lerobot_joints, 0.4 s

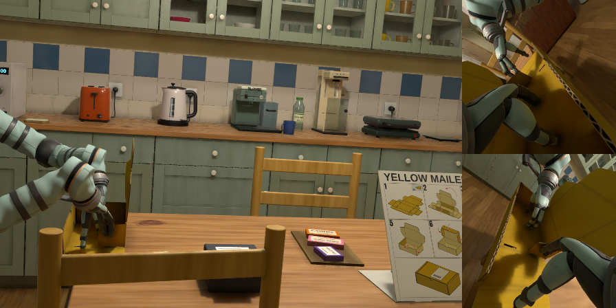R joints 44 28 -4 92 93 -107 -4, 568 -180 41, 3 4 -100, 45 89 5, 81, tips 12 -11 103, 17 88 105, 3 90 105. L joints 64 32 -49 89 82 -71 -1, 554 1 15, 14 2 -99, -25 97 -1, 62, tips 11 -2 105, 17 -75 106, 3 -78 105. Torso joints 158. Base. Camera 738 -1514 460, 11 98 -14, 99 -10 8
{"right_j1.pos": 44.4, "right_j2.pos": 28.0, "right_j3.pos": -3.8, "right_j4.pos": 92.0, "right_j5.pos": 92.7, "right_j6.pos": -106.5, "right_j7.pos": -4.5, "right_grip.pos": 100, "right_thumb_x.pos": 12.4, "right_thumb_y.pos": -10.6, "right_thumb_z.pos": 103.2, "right_index_x.pos": 17.3, "right_index_y.pos": 88.1, "right_index_z.pos": 104.6, "right_middle_x.pos": 3.0, "right_middle_y.pos": 90.1, "right_middle_z.pos": 105.1, "left_j1.pos": 63.9, "left_j2.pos": 32.1, "left_j3.pos": -48.8, "left_j4.pos": 89.3, "left_j5.pos": 82.0, "left_j6.pos": -70.5, "left_j7.pos": -1.4, "left_grip.pos": 77, "left_thumb_x.pos": 11.2, "left_thumb_y.pos": -1.9, "left_thumb_z.pos": 104.9, "left_index_x.pos": 17.1, "left_index_y.pos": -75.2, "left_index_z.pos": 105.6, "left_middle_x.pos": 3.1, "left_middle_y.pos": -77.6, "left_middle_z.pos": 104.9, "t1.pos": 157.7, "forward.pos": 0.0, "left.pos": 0.0, "turn_left.pos": 0.0}

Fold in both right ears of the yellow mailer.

{"right_j1.pos": 48.7, "right_j2.pos": 23.6, "right_j3.pos": -7.5, "right_j4.pos": 88.6, "right_j5.pos": 87.7, "right_j6.pos": -104.2, "right_j7.pos": -2.9, "right_grip.pos": 100, "right_thumb_x.pos": 12.5, "right_thumb_y.pos": -10.4, "right_thumb_z.pos": 102.6, "right_index_x.pos": 18.1, "right_index_y.pos": 88.9, "right_index_z.pos": 104.6, "right_middle_x.pos": 3.1, "right_middle_y.pos": 90.1, "right_middle_z.pos": 105.0, "left_j1.pos": 62.8, "left_j2.pos": 31.6, "left_j3.pos": -49.0, "left_j4.pos": 88.1, "left_j5.pos": 81.3, "left_j6.pos": -69.2, "left_j7.pos": -3.3, "left_grip.pos": 86, "left_thumb_x.pos": 15.6, "left_thumb_y.pos": 0.9, "left_thumb_z.pos": 104.4, "left_index_x.pos": 19.9, "left_index_y.pos": -82.9, "left_index_z.pos": 104.8, "left_middle_x.pos": 3.2, "left_middle_y.pos": -77.2, "left_middle_z.pos": 104.9, "t1.pos": 156.6, "forward.pos": 0.0, "left.pos": 0.0, "turn_left.pos": 0.0}
